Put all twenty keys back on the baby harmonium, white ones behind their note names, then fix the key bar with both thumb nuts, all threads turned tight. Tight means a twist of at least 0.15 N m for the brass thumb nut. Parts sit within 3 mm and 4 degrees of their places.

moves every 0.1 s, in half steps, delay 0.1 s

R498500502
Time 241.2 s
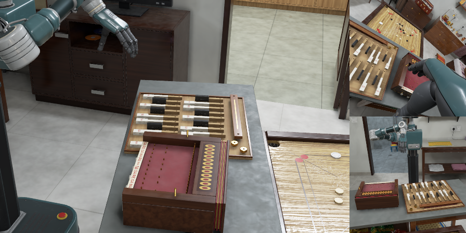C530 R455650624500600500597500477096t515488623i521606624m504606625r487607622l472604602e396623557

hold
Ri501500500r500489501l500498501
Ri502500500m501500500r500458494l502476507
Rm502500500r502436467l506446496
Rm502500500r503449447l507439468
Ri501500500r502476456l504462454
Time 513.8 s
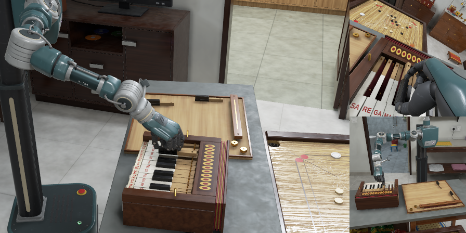C530 R500706568506598521598498478035t516510625i521578625m506543574r490540566l479539560e396631576

hold
R496496503
hold
hold
R498502502
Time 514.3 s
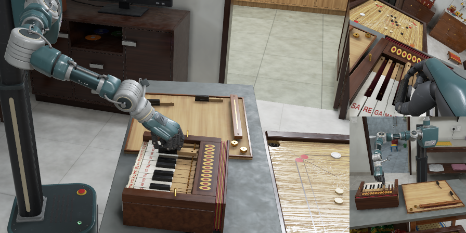C530 R500705568506598521598498478035t516510625i521578625m506543574r490540566l479539560e396631576

R496504503502500500500
R496506503
R498504502
R499504504
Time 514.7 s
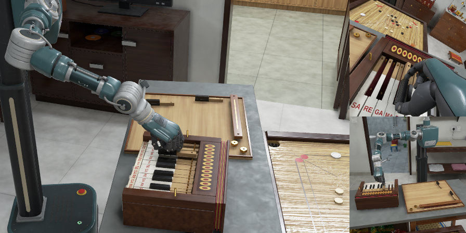C530 R500707568506597522598499478035t516510625i521578625m506543574r490540566l479539560e397631576

R498504502
R498504502
R498502502
hold
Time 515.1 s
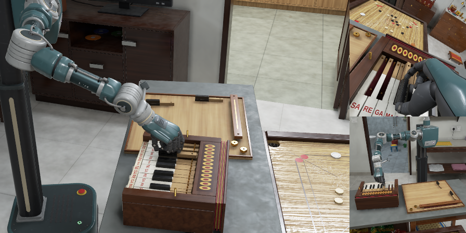C530 R500708568507597522598498478035t515510625i521578625m506543574r490540566l479539560e397632576

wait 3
R496500503
hold
hold
R496498503
R496494503
hold
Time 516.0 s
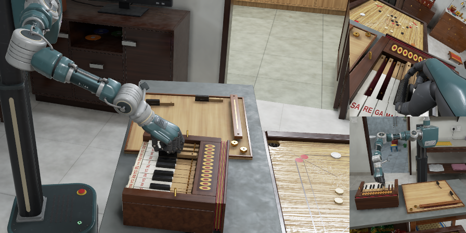C530 R500708568507597522598498478035t515510625i521578625m506543574r490540566l479539560e397632576

R498496500
hold
hold
R498500502
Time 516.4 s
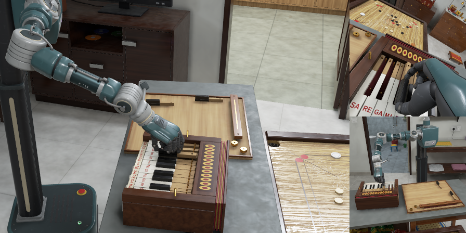C530 R500708567506597522598498478035t515510625i521578625m506543574r490540566l479539560e397632576

R499502504
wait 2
R496500503
hold
R496500503
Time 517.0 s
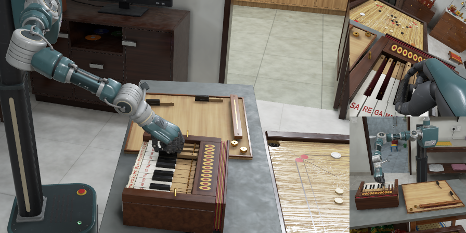C530 R500708568507597522598498478035t515510625i521578625m506543574r490540566l479539560e397632576

R497502505502502498500i500499500
R495504505504504497500i501499500
R496502501502500498500i501497500
R498498498502492498500i501492500
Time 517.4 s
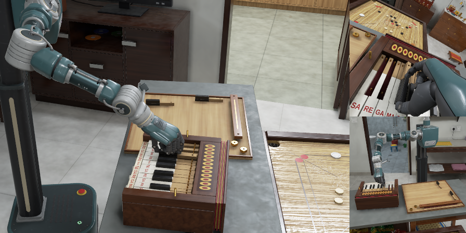C530 R500709568508597523597497476034t516513625i521582626m506543574r490540566l479539560e397632576

R500498498500490498500i500488499
R500498500500494498500i499486498
hold
hold
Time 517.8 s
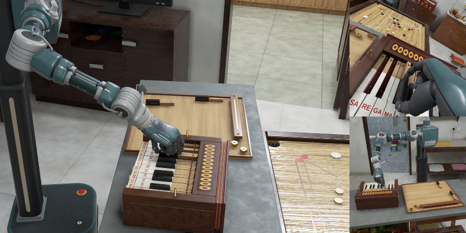C530 R500709567508597524598496481035t517512625i522580625m506543574r490540566l479539560e397632576

R497498507500506498500i499497500
R497498509500510498500i499495500
R495498509500508498500i498493500
Ri499489499
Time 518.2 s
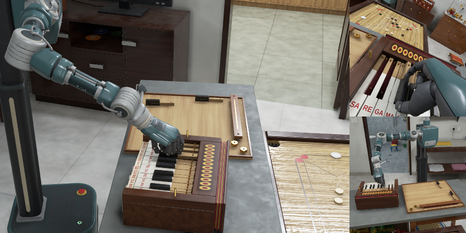C530 R500709568510597523597495477035t516513625i521581626m506543574r490540566l479539560e396631576

R498500500500496498500i499487499
R498500498500492498500i500486498
R498500498500492498500
R498500498498494498500
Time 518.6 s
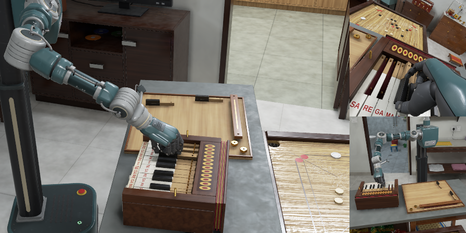C530 R500709567511597524598494480035t516512625i520580626m506543574r490540566l479539560e396632576

R496500503495498495500
R495502507491500495500
R498502511486504502500
R500502514482506511500
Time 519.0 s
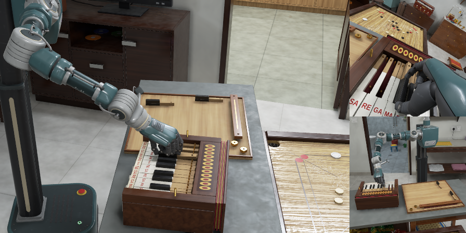C530 R500710567513597519598491481035t517511625i521579625m506543574r490540566l479539560e396631576

R502502514484506513500i501498500
R502502510488504512500i501496500
R501502506493502507500i501494500
R501502504499500504500i500490499
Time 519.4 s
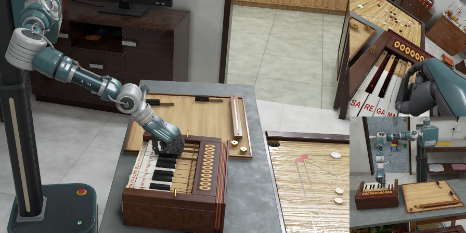C530 R500711569505600509598497479034t516513625i522582626m506543574r490540566l479539560e397632576

Ri500487498
Ri499486498
hold
hold
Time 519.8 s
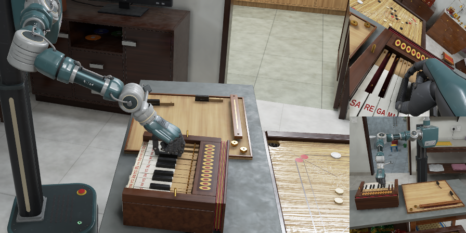C530 R500712569503600509598499479035t516512625i522580625m506543574r490540566l479539560e398633576

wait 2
Rt501505500i500499500
Rt500501500i500501500
R498494502t500499500
R498490502t500498500i500501500
R496482503t500497500i500501500
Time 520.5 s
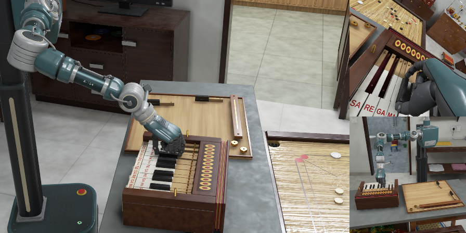C530 R501711569504600509598498479037t516510625i522582625m506543574r490540566l479539560e398632576

R497470505t500497500i501502500
R496452513t500494499i498508500
R494440527i496508500
R490450561498498500500t499496500i494506500e484486499
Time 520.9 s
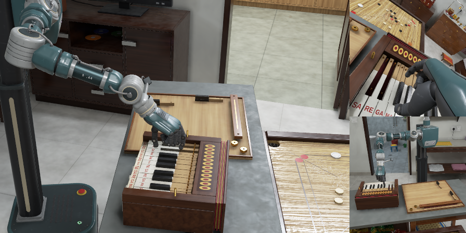C530 R500702571504600509598498479046t516505625i520588626m506543574r490540566l479539560e395629576

R487472591498496500500t499498500e484494499
R486490608498496498500
R484496610498496498500i499500500
R482500611498496500500
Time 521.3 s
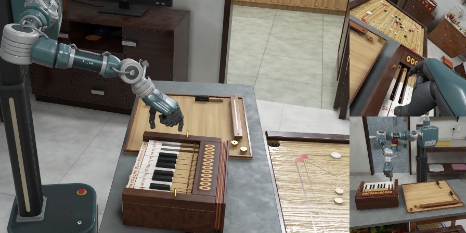C530 R497698592504600507598497482049t515503625i516591626m506543574r490540566l479539560e393628576

R484500610498496500500
R484500610
R484502610498496498500
R484504610
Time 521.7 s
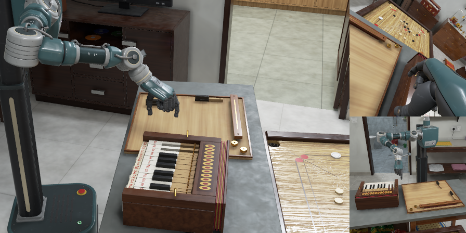C530 R494698615504600505599497484049t515503625i515591625m506543574r490540566l479539560e397631576

R484508610498496500500
R484514610498496500500
R484520610498496500500
R484524608500496498500
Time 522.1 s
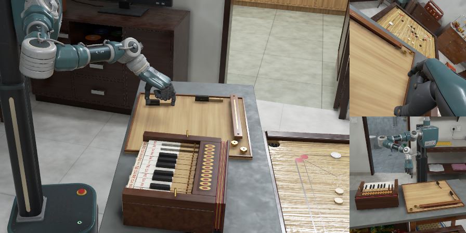C530 R490701638504600504599496487049t515503625i515591625m506543574r490540566l479539560e407642578

R485528606500496498500e562560528
R483530606498496500500e567564537
R483530606498496500500e569570547
R483532606498496500500e566572556
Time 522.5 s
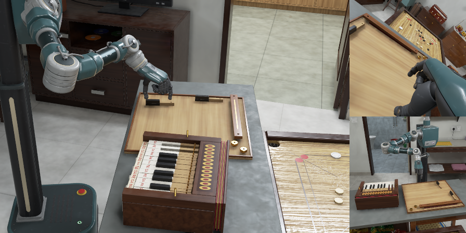C530 R487707660505600503599496490049t515503625i515591625m506543574r490540566l479539560e422657586

R485532606498496498500e564570564
R483532606498496498500
R483532604498496498500
R482530600498496498500
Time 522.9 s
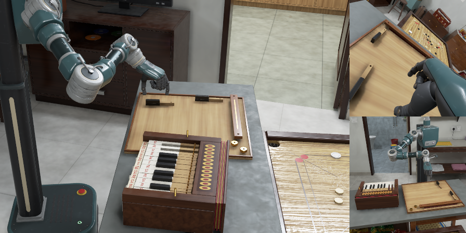C530 R484714682506600501600494493049t515503625i515591625m506543574r490540566l479539560e435672602

R483530594496496501500
R487534577498496500500e531538566
R490536559
R493534532
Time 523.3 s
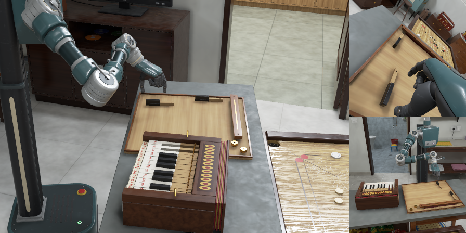C530 R482721698506600500600494495049t515503625i515591625m506543574r490540566l479539560e442682617

R496532513
R498520502
hold
R498500500
